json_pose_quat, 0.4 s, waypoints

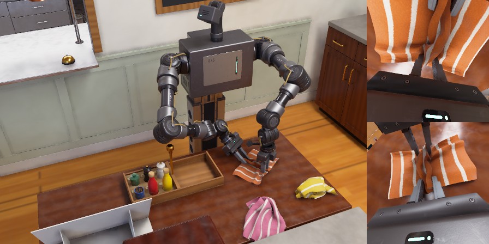R 455 -11 17, 63 44 -64, 58 -82 0, 23. L 542 50 13, 0 0 -100, -58 82 0, 24. Base. Camera 1743 -709 1272, -78 24 -57, 32 95 -4
{"right": {"position": [0.455, -0.011, 0.017], "rotation": [0.128, -0.863, -0.275, -0.403], "gripper": 0.023}, "left": {"position": [0.542, 0.050, 0.013], "rotation": [0.000, 0.304, -0.953, 0.000], "gripper": 0.024}, "base": [0.000, 0.000, 0.000]}

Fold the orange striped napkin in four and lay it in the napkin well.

{"right": {"position": [0.456, -0.012, 0.013], "rotation": [0.127, -0.865, -0.275, -0.400], "gripper": 0.019}, "left": {"position": [0.543, 0.051, 0.009], "rotation": [0.002, 0.304, -0.953, -0.005], "gripper": 0.020}}
